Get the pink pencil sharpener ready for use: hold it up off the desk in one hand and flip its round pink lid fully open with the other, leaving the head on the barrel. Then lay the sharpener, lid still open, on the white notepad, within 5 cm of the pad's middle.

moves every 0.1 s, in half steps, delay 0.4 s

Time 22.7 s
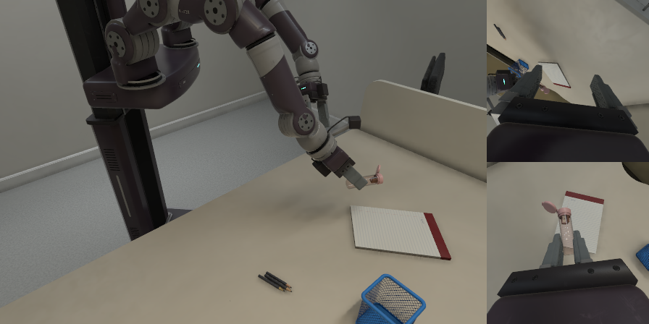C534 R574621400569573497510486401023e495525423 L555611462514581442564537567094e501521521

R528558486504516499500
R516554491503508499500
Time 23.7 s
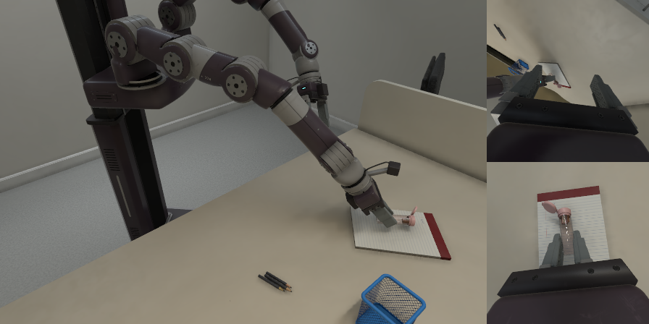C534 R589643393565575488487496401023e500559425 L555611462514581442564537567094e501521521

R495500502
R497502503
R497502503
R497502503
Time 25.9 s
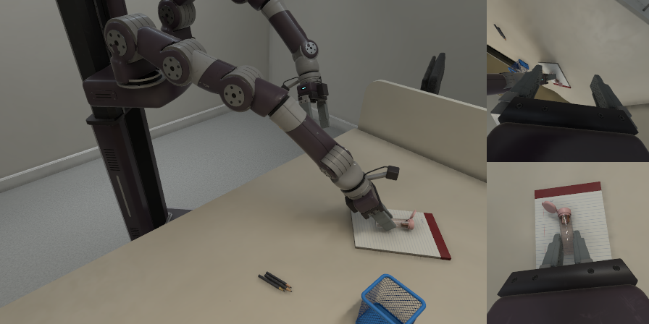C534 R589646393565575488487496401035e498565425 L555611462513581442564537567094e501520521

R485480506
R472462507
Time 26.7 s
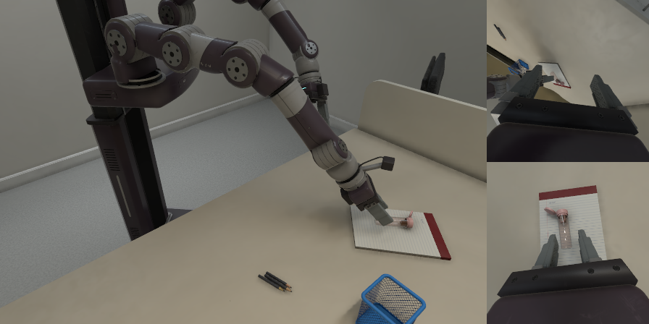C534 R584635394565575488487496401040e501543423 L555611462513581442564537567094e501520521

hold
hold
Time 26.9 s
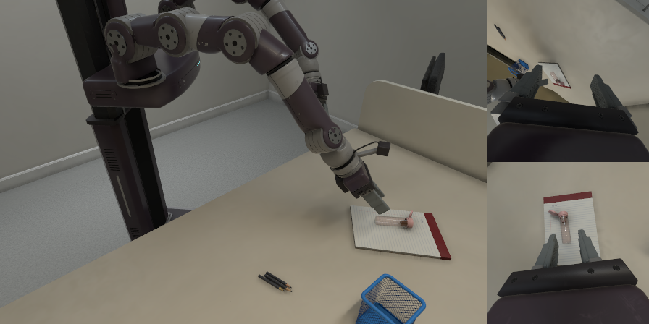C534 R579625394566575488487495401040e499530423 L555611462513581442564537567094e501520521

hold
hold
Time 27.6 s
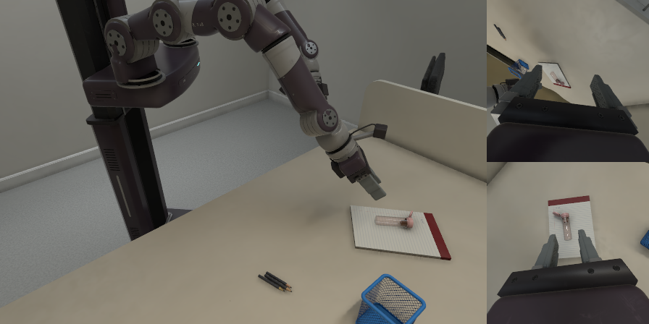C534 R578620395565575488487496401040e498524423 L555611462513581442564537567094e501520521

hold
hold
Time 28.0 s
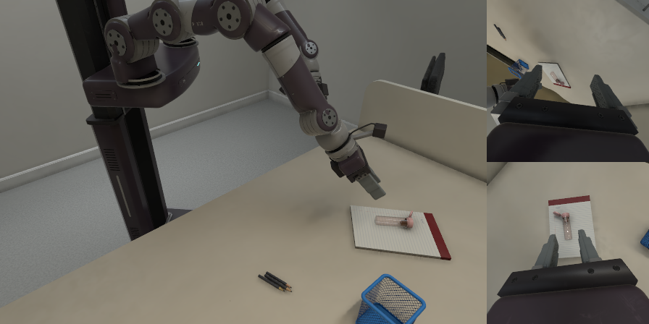C534 R577620395565575488487496401040e498524424 L555611462513581442564537567094e501520521

hold
hold
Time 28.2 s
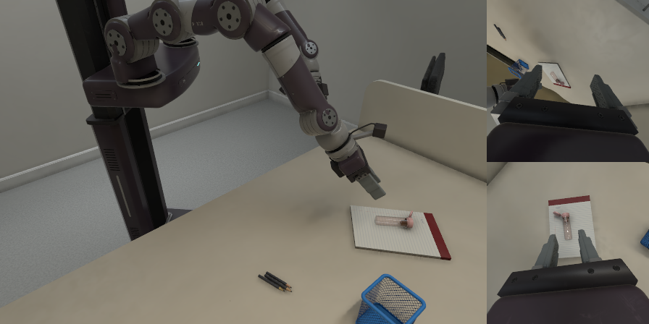C534 R577620395565575488487496401040e498524424 L555611462513581442564537567094e501520521

hold
hold
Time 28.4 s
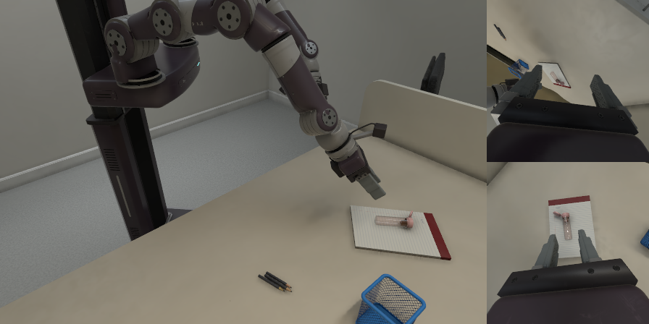C534 R577620395565575488487496401040e498524424 L555611462513581442564537567094e501520521

hold
hold
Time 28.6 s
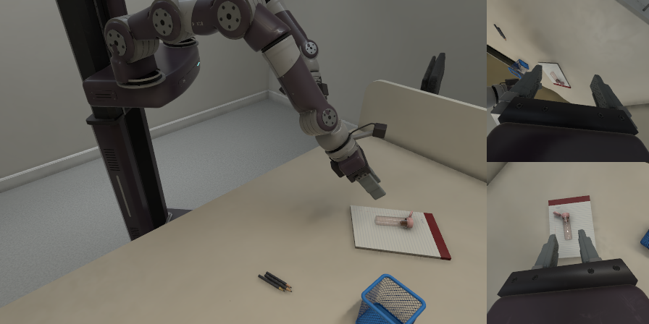C534 R577620395565575488487496401040e498524424 L555611462513581442564537567094e501520521

done
